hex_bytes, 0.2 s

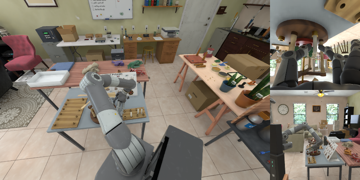R -206 773 556, -59 71 -38, 50 -4 -86, 21, tips 0 -23 176, 30 117 163, 0 21 178, -30 115 165. Base. Head -61 44. Camera 864, 0 70 71, 100 0 0

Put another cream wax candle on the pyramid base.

7FB809771800800800DCB8008008008008167EE8008008008008347D4800800800800800
